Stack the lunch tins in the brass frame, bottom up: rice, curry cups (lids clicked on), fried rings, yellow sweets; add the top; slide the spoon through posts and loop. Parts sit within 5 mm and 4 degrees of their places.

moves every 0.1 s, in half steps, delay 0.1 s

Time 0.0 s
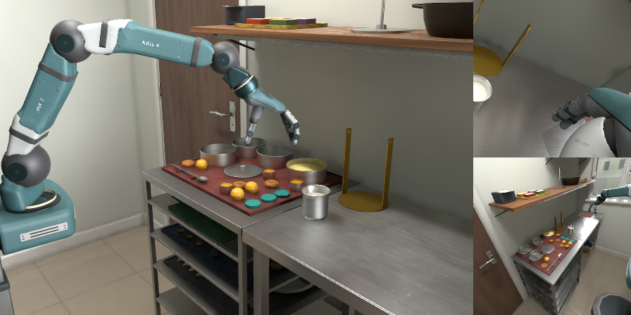C518 R521576534500600500600500502096t515488623i521606624m504606625e404513527

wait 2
R500502500e502492501
Re502482501
Re504474499
Re506470500
Re506466500
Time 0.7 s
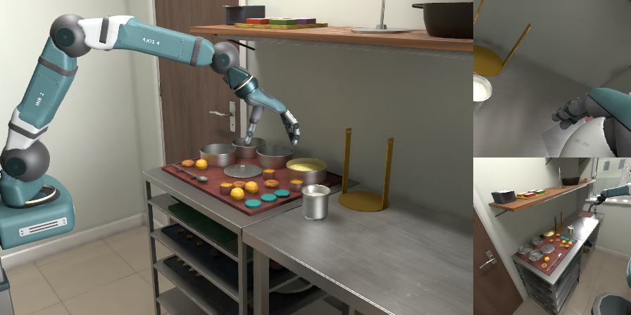C518 R521576534500600500600500502096t515488623i521606624m504606625e405508527

Re506466500
R500500500e506468500
Re506472500
Re506478500
R500498500
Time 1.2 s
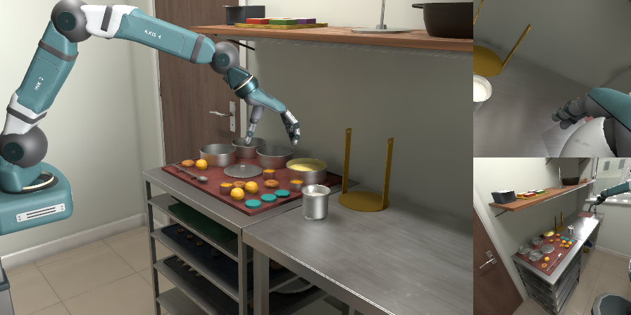C518 R521576534500600500600500502096t515488623i521606624m504606625e407500528

R500498500e502492501
hold
hold
hold
hold
R495506482501504498500t500503501i500497501m500496500
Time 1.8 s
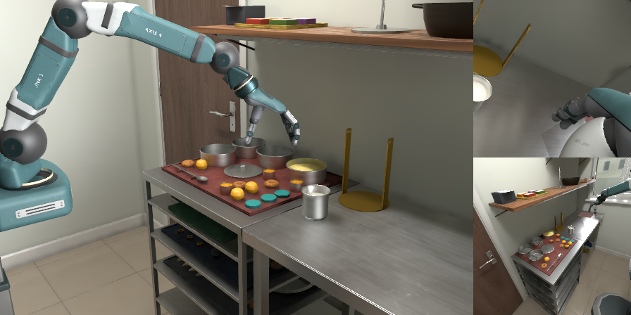C518 R521576534500600500600500502096t515488623i521606624m504606625e407499527

R492516460501508498500t500512501i500488501m500488500
R488526435499512497500m500488500
R486532420499514496500t500513500i500488500m500488500
R483536410499516496500t500511500i500490500m500488500
R482536408499518496500t500512500i500488500m500488500
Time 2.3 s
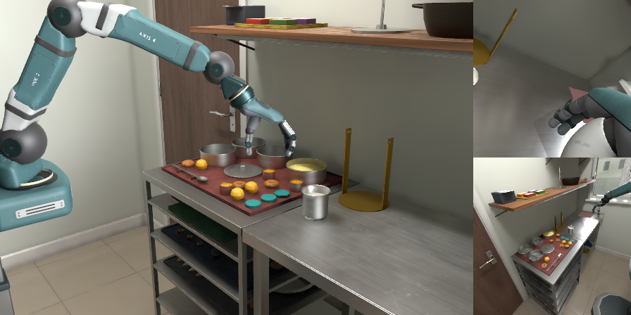C518 R518582519503600500600497493075t515502624i521591625m504592625e405498523

R481538403499518496500t500514500i500489500m500488500
R481538403497518495500t500512500i500489500m500488500
R482538401498518493500t500510500i500488500m500488500
R482536401498518493500t500509500i500488500m500488500
R481538403497518495500t500509500i500494500m500495500
